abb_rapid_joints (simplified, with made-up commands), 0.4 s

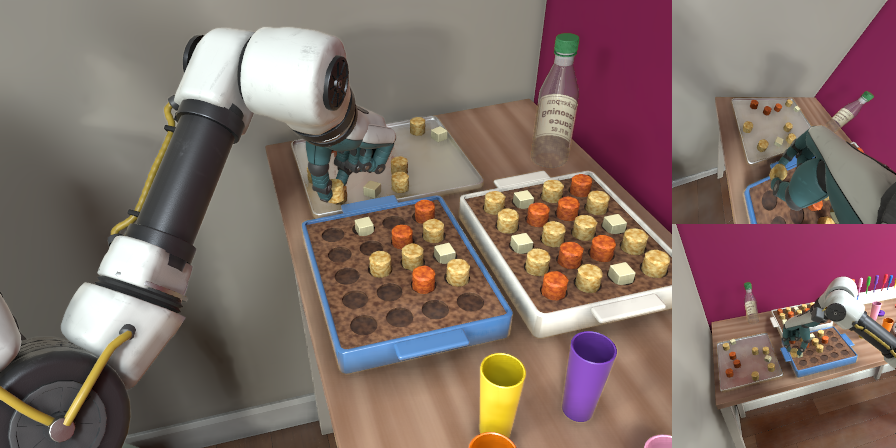R joints 15 30 119 40 -85 14, 489 -280 84, -2 20 -98, 99 14 1, 9, tips 16 30 124, 16 63 125, 7 45 63, -10 42 56, -22 42 51. Torso joints 259. Base. Camera 71 -700 487, 55 56 -61, 67 -74 -8
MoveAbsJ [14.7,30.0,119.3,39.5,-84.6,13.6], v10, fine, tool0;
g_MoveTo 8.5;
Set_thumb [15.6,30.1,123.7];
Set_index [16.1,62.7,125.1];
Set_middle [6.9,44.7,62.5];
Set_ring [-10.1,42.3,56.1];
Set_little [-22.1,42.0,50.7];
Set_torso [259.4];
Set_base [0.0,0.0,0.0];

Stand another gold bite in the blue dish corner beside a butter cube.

MoveAbsJ [8.2,38.8,121.9,45.8,-77.6,16.5], v100, fine, tool0;
g_MoveTo 0.0;
Set_thumb [16.2,39.9,121.3];
Set_index [17.2,53.4,122.2];
Set_middle [6.9,44.2,63.2];
Set_ring [-10.6,41.8,56.8];
Set_little [-21.7,42.1,50.6];
Set_base [0.0,0.1,0.0];
